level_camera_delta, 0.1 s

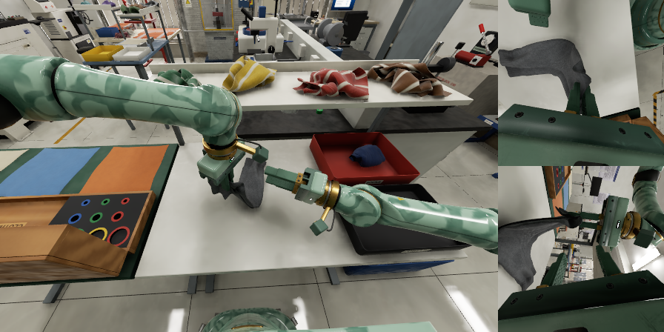R 55 329 263, -92 1 39, -14 -94 -32, 55. L -56 356 257, 0 100 0, -52 0 -86, 6. Base. Head -3 48. Camera 506, 0 74 67, 100 0 0

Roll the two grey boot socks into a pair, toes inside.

R500492497459501523500 L500500500500500500498 B500500500 E499500
